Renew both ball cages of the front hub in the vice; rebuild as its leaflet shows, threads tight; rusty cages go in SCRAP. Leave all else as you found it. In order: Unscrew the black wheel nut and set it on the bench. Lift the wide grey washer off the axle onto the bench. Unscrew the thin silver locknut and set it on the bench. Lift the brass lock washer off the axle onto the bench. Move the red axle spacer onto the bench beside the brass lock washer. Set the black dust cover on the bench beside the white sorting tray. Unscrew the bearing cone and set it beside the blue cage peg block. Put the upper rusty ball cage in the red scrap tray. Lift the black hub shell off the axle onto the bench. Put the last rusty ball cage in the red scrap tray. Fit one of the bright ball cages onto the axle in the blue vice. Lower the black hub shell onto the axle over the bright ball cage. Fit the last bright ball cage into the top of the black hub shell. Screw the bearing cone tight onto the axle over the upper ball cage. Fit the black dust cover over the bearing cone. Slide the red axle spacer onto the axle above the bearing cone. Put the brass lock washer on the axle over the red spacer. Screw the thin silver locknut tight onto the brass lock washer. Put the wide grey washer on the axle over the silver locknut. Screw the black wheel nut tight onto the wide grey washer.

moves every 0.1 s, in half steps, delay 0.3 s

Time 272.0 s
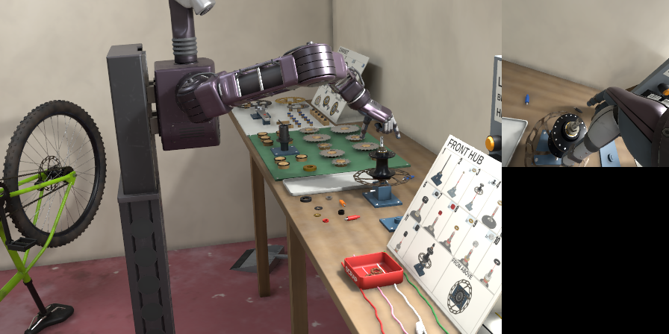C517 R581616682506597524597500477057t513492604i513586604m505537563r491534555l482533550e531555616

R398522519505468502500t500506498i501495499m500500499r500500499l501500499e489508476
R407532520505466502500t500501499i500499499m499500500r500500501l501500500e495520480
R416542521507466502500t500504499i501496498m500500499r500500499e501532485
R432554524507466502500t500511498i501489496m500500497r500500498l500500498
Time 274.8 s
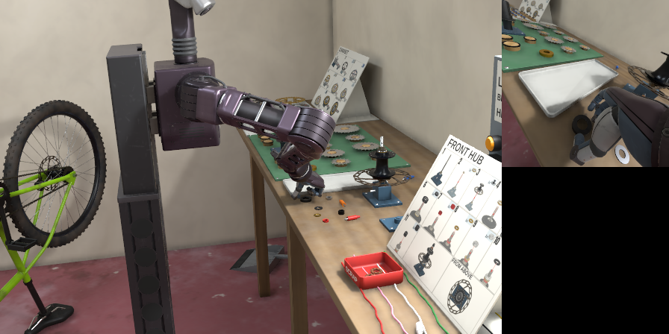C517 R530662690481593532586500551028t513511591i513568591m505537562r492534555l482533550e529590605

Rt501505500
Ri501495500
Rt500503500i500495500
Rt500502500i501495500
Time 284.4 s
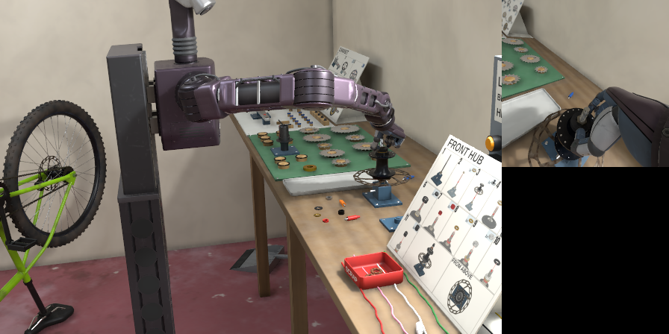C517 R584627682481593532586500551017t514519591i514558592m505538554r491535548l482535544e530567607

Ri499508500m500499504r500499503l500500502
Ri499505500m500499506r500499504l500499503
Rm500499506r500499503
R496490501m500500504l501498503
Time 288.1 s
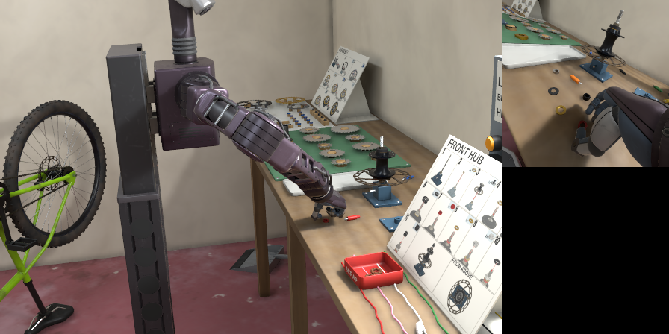C517 R539662649481593533586500551015t514520590i514559591m505537563r492534556l482532550e498584576

R498508501
Rt500504500
Rt500503500i500495500
hold
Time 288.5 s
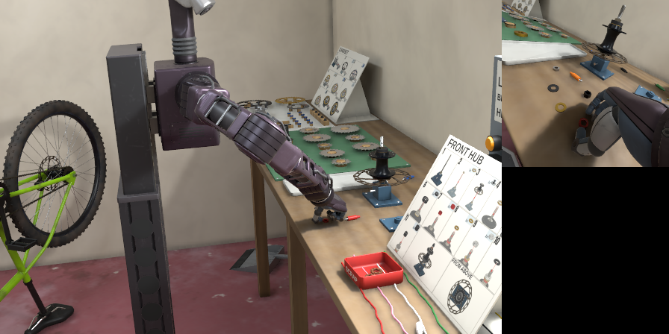C517 R539665649481592533586500551014t514520590i514558591m505537563r492534556l482532550e499586577

Rt500502500i500495500
Rt500502500i500495500
Rt500503500i500497500
Rt500500499i500498499m500500499r500500499
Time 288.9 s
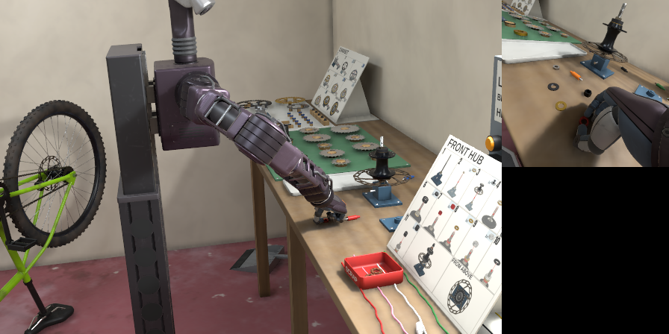C517 R539665649481592533586500551007t514525590i515552592m505537563r492534556l482532550e499586577

Rt501502498i501497497m500500497r500500497l500500498
hold
R501492502t501504499i501496499m500500497
R501482502t500503499m500500497r500500498l501500498
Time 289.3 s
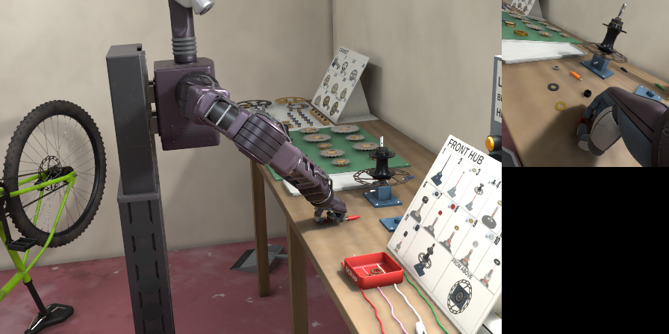C517 R539665649481593533586500551005t514526591i515550592m505537563r492534556l482532550e499586577

R499476503t499502500i500497500r500500498
R499472503m500500498
R501452504t500502499r500501499l500501499
R504432505e472484487
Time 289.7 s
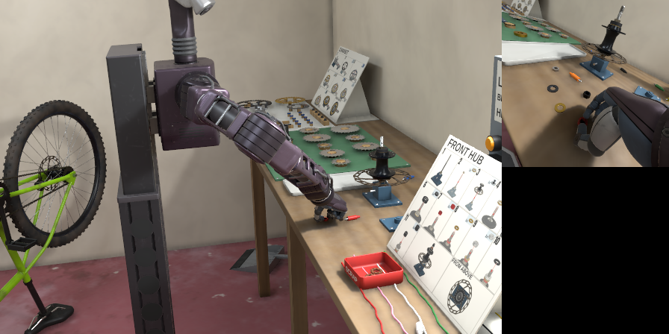C517 R540663649481593533586500551005t515526590i516549592m505537559r492534553l482532548e499585577

R510404511
R519388519
R534382530500500500500
R549386542t500504499i501496498
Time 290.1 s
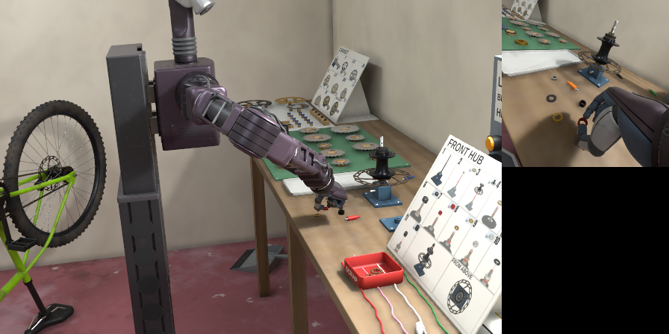C517 R540654649481593533586499551005t515526590i515549592m505537557r492534551l482533546e495581575

R565402553r500500499
R580414563m500500499e581456548
R589436571
R594450575
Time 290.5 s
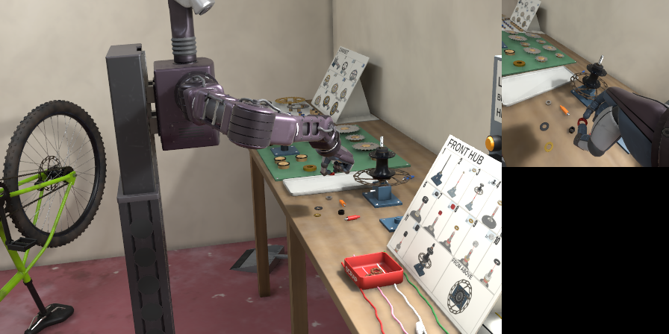C517 R547631654481593533586500551005t515526590i515549592m505537557r492534551l482533546e496576575

R597466576m500500501
R591480572
R577492562
R559500547t501505498i501495498m500500499r500501499l500501499e545498561
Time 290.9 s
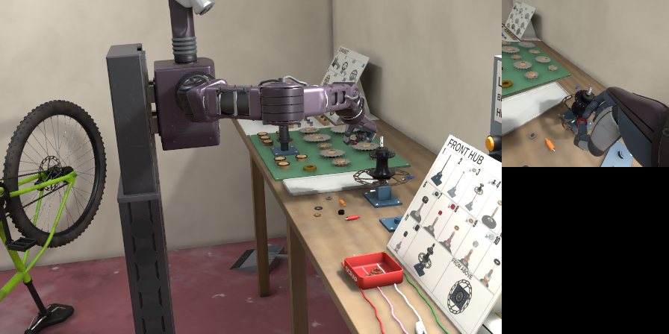C517 R564616668480593532586500551004t514526591i515549592m505537556r492534550l482533546e514568587

R538510529t501506498
R520518514i501495497m500500498
Rt500505498i500495497m500501498r499500499l500500499
R501506502t500503499i500496498m500501500
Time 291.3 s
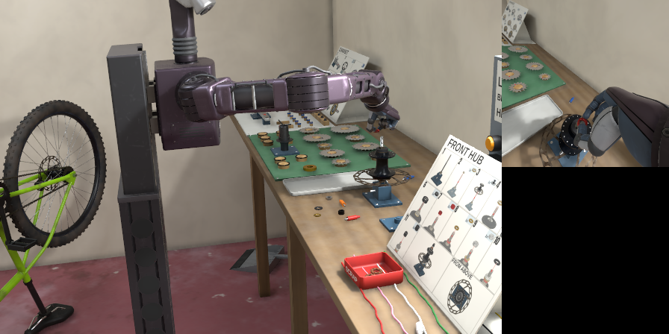C517 R581613681480592533586501551004t514526591i516549592m505537557r492535550l482534546e527567602

Rm500500501r500500501l500500501
Rt501504498
Rm500500501
hold
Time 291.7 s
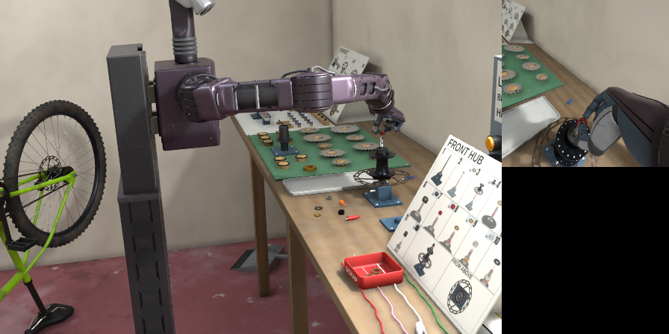C517 R584616682481592533586500551005t514526591i515549592m505537555r491535549l482534544e529568605

R496498501
hold
R496498501
hold
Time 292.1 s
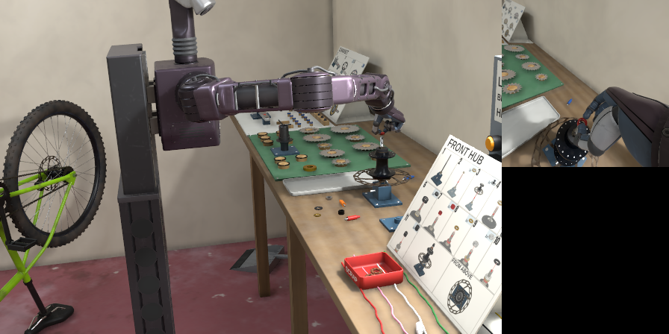C517 R584616682481593533586500551005t515526591i515549592m505537556r492535550l482534546e529568605

hold
R499504503
R501510502
R501514502
R499516503
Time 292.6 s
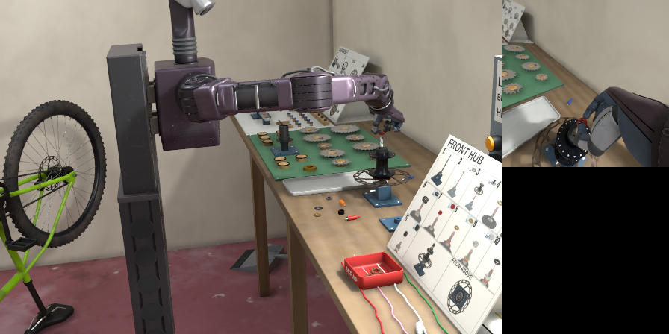C517 R583616682481593533586500551005t515526591i515549592m505537556r492535550l482534546e529568605

R497524503
R497532503
R498528501
R498518501t500503499i501497499m500500501
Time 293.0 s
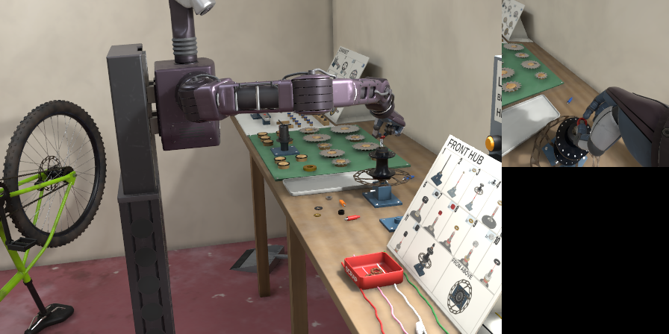C517 R584619682481593533586500551005t515526591i515549592m505537556r492535550l482534546e529569605

Rt500501500i500499500m500500501
R497502503500498500500t500499500i500501500m500500499
Rt500496500i499503500m500500499
Rt500494500i499506500
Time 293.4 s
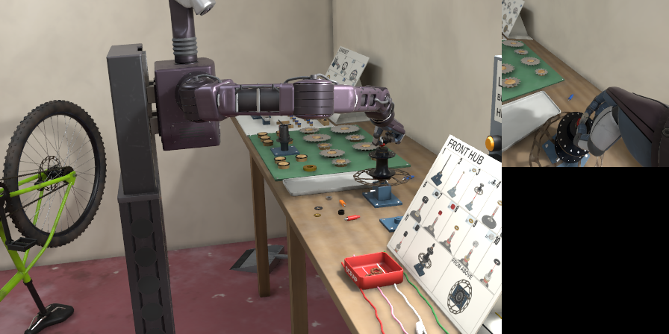C517 R584624682481593533586500551005t515526591i515549593m505537557r492535550l482534546e530572605

R498498501i499508499m500500503r500500502l500499502
Rt499499500m500500504
Rm500500505l500499503
R499490503i500501500r500500502
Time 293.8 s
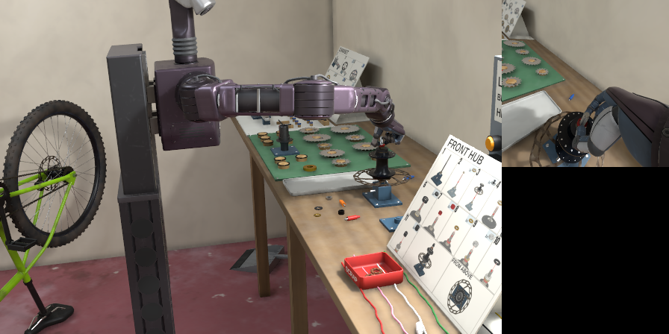C517 R584625683480592533586500552011t515522591i515553593m506537556r492535550l482534546e530572606

R499476503m500500502l501499502
R496462501l500500501
R491454499r500500501
R476462492t500496500i500503500m500500501r500499501l500500501e484476480
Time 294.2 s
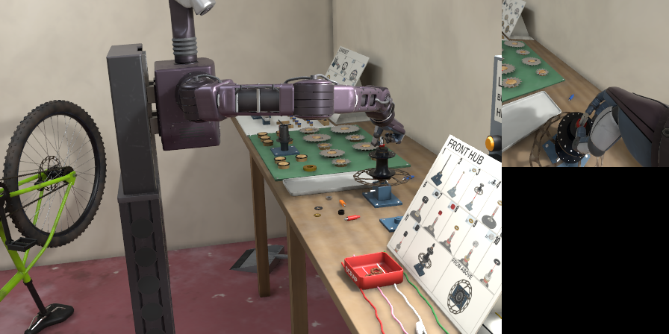C517 R584623683480592533586500552013t514522591i514558592m506537561r492535553l482533549e530572606

R454478482e475480466
R428496470e460488446
R405508459r500499501
R392520453
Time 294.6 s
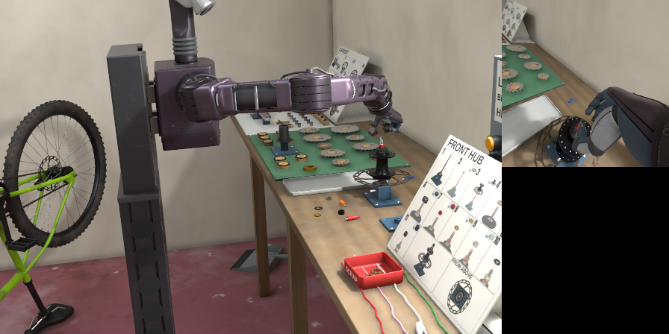C517 R581616681481593533586500551015t514520591i514559592m506537562r492535554l482533550e528568604

R388532453
R390548454
R398564458498500501500
R411582464
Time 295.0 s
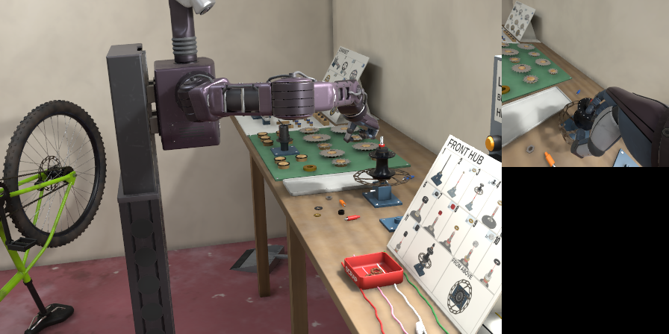C517 R562618673481593533586499551018t514518591i514561592m505537562r492533555l482533550e518568591

R426596471
R446606479501500502500
R463610485
R476604492e507536508
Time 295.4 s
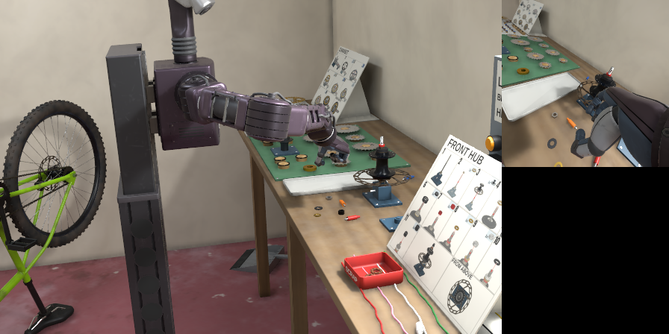C517 R542632664482593532586499551018t514518591i514561592m505537562r492533556l482533550e504575579

R486586496
R494566500
R496546501
R499526503
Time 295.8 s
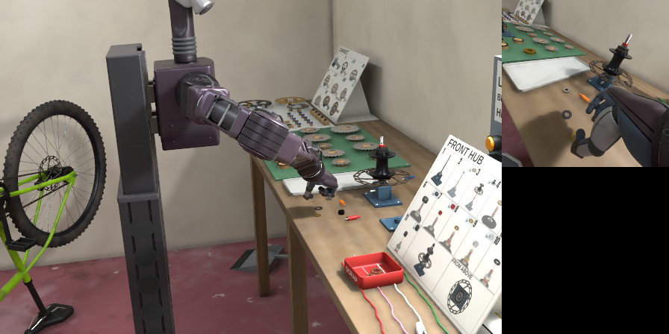C517 R535654661481592533586500551018t514518591i514561592m505537562r492533556l482533550e501584578

hold
hold
hold
hold
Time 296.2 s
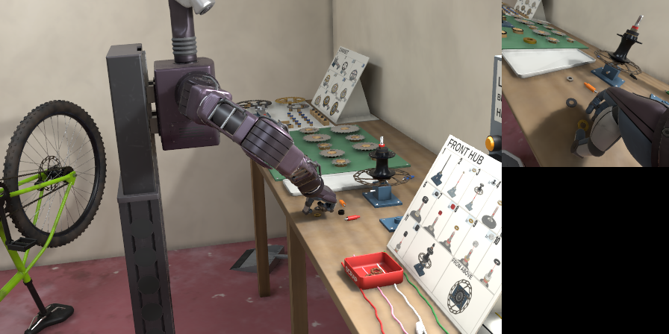C517 R535662661481592533586500551018t514518591i514561592m505537562r492533556l482533550e503589580

hold
R503500501
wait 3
R500506500
R500512500
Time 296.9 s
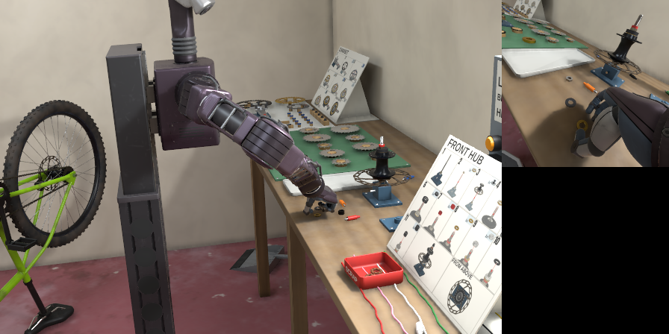C517 R535662661481593533586500551018t514518591i514561592m505537562r492533556l482533550e503589580

R500516500
R500512500t500505500i500495500
R498508501
Ri500495500
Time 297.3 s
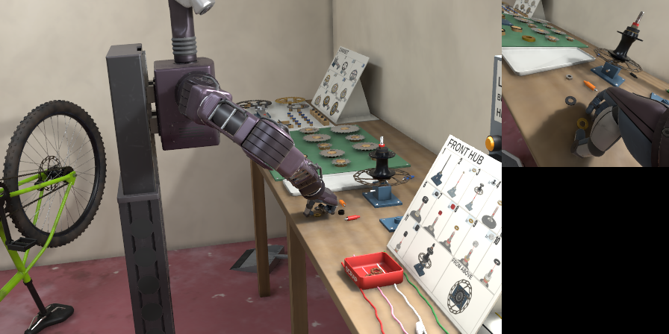C517 R535664660481592533586500551018t514518591i514561592m505537562r492533556l482533550e503590580

Rt500503500i501495500
R501502502i501495500
Rt500502500i501495500
Rt500503500i500495500
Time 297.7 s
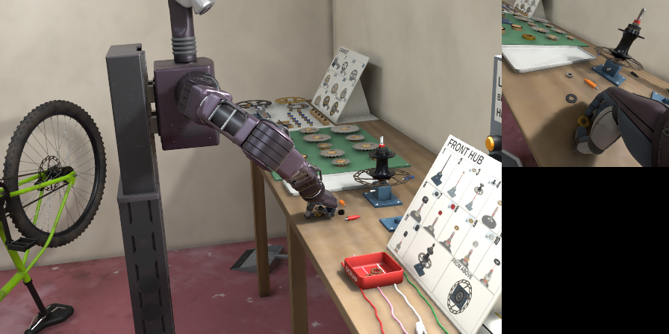C517 R535665660481593533586500551012t514522591i514556592m506537562r492533556l482533550e503591580

Rt500504500i500495500
Rt500500499i500499499
Rt500503498i501497497m500500498r500501499l500500499
Rt500504498i501496497m500500497r500500497l501500498
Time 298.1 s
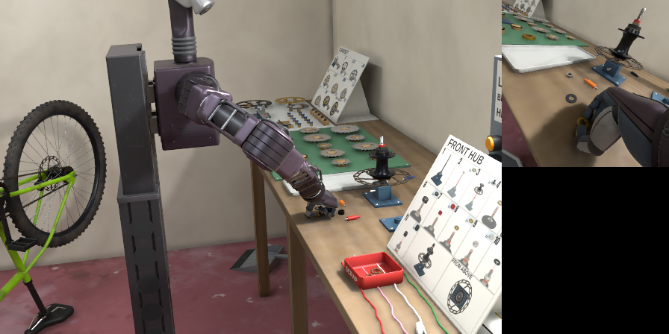C517 R535665660481592533586500551008t515523591i515551592m506537562r492533556l482533550e503591580

R501492502i501495498
R499484503m500500497l501500498
R499476503m500500497r500500498l500500498
R498472501t499502499i500496499r500500498l500500498
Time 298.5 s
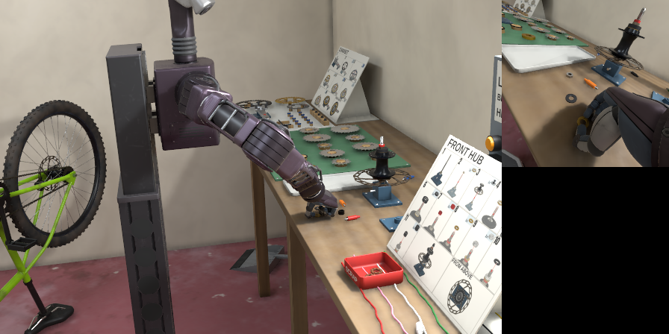C517 R535665660481593533586500551008t515524590i515551592m506537560r492534554l482533549e503591580

R501454502m500500498
R506432504i500496498r500501499l500501499
R513406508
R522388514
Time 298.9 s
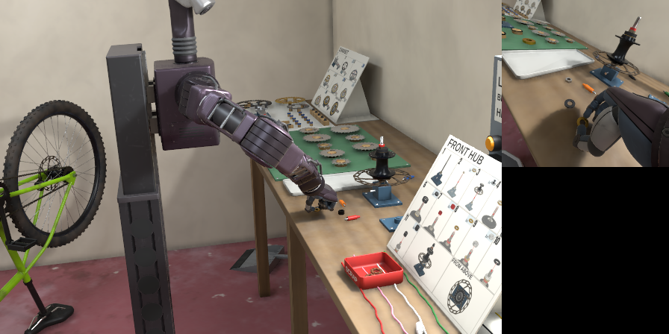C517 R535660660481593533586500551007t515524591i515551592m506537557r492533551l482533547e502588579

R537380521
R552386526t500502498i501496498m500500501
R570400535t500503498e544446529
R586412544t500502498
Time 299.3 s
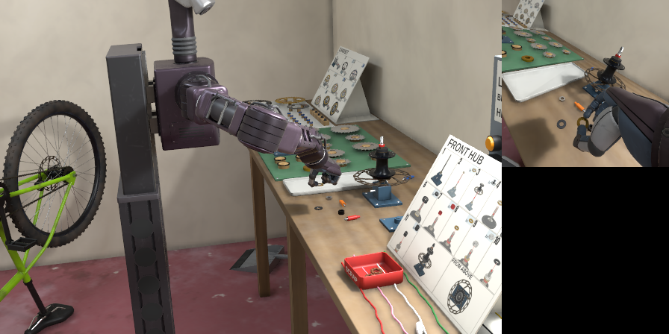C517 R539640662481593533586500551007t514524591i515551592m506537556r492534551l482534546e500580577

R600430549
R607448551
R607466551
R600480549
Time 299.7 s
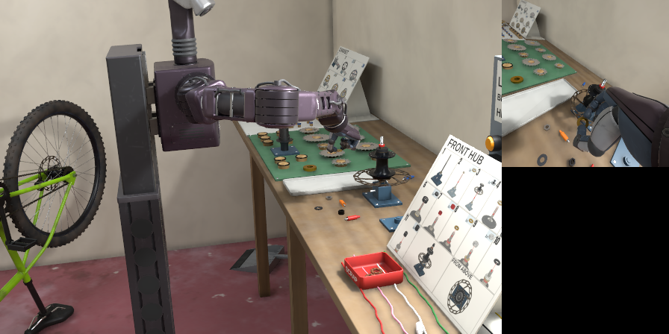C517 R554620669481593533586500551007t514524591i515551592m506537557r492534551l482534546e509570583

R585494542e553496566
R567502534m500500499
R541512520499502498500t500503498i501495497r499501499l500500499
R518518509i501494497m500500498l500501499
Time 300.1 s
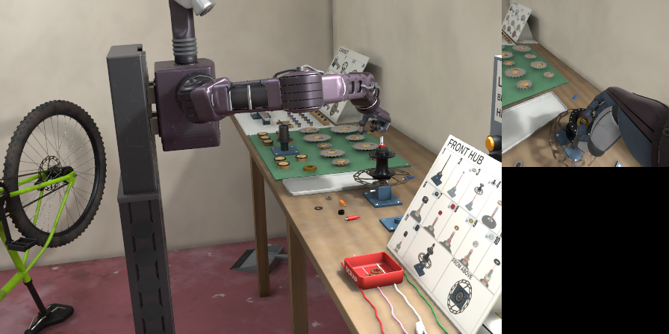C517 R576614679480592533586500551007t515524591i515551592m506537557r492534551l482534546e523566597

R505514502i501495497r500501498
Rt500501499i500496498r500500499
Rm500500501r500500501
Rl500499501
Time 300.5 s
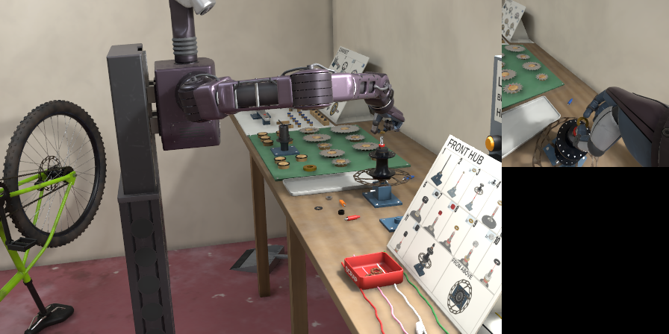C517 R583616682480593532586500551007t515524591i515551592m506537556r491535550l482534545e529566605

hold
hold
hold
R496498501
hold
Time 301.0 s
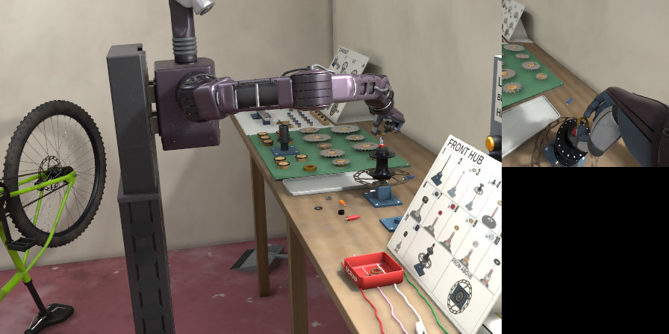C517 R584616682481593532586500551008t515524591i515551592m506537556r492535551l482534546e529567605

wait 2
R497502503511500500500
R499506503522500501500
R498512501519500500500
R498514501
R497522503502500499500
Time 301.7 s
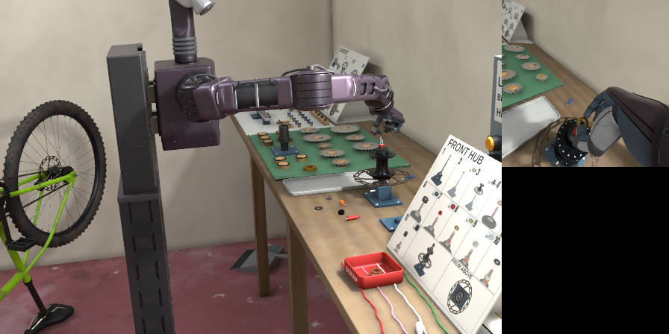C517 R583616683481592535586499551008t515524591i515551592m506537556r492535551l482534546e529568605

R497528503
R499526503
R498518501i500497498
R496510501t500501500i500499500
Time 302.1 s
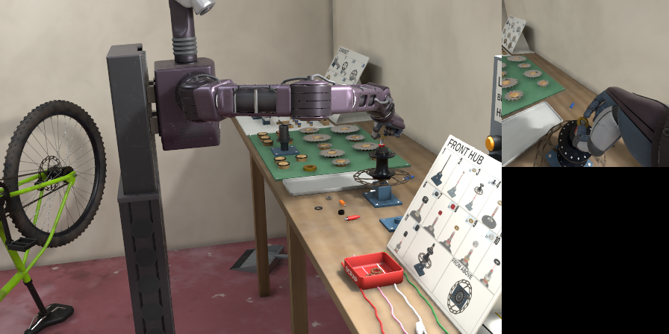C517 R583619683481588542586494550008t515524591i515551592m506537556r492535551l482534546e528572603

R496502501500498500500t500499500i500501500
Rt500496500i500503500
Rt499494500i499506500
Rt499496500i499508500m500500503r500500502l500500501
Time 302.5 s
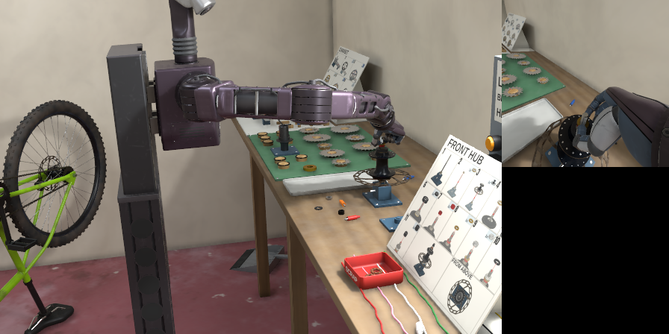C517 R584624683481588543586494550008t515524591i515551592m506537556r492535551l482534546e528575603

R499500503t499499500m500499504r500499503l501499502
Rm500500504r500498503l501499502
R499490503m500500503r500499503l501499502
R496474501
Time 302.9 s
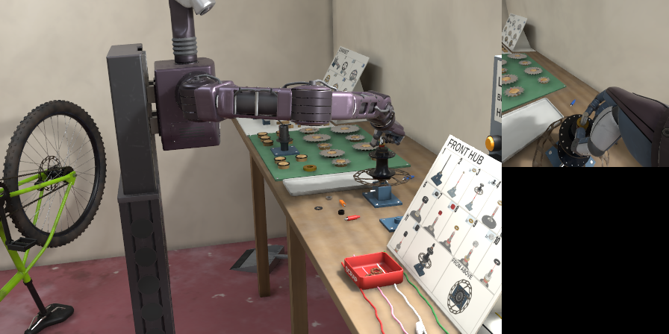C517 R583624683480588543586495551015t514519591i514556592m506537557r492535551l482534546e528575603

R494462502l500500501
R491456503m500500501r500500501l500500501e494472494
R477466506497500499500
R455482510495500498500
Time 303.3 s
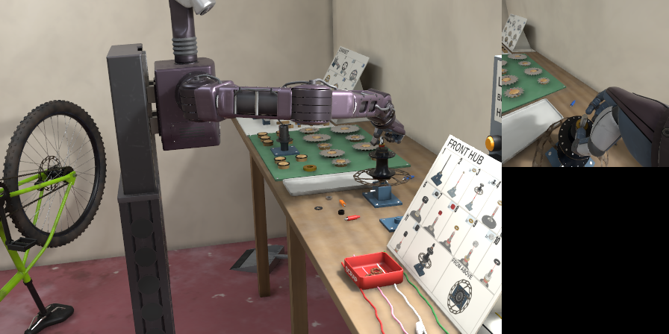C517 R584622683480588542586495551016t514519591i514560592m506537561r492534555l482532549e528574603

R427502515490502497500
R402520522488502496500
R390542526485502495500
R394564525483502495500
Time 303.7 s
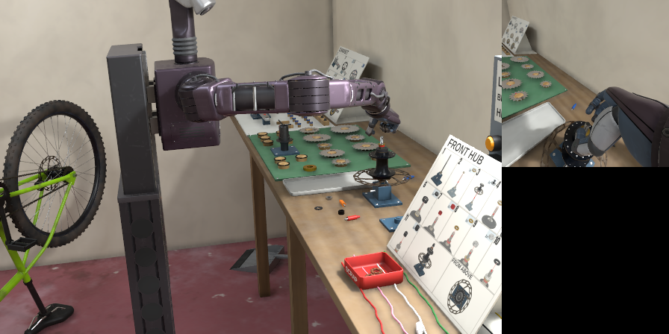C517 R579616684481589541586495551016t514519591i514560592m506537562r492534555l482532550e527568601

R412586521482504496500
R434600517481504494500
R452610513483504493500
R466614512485502495500e520572533
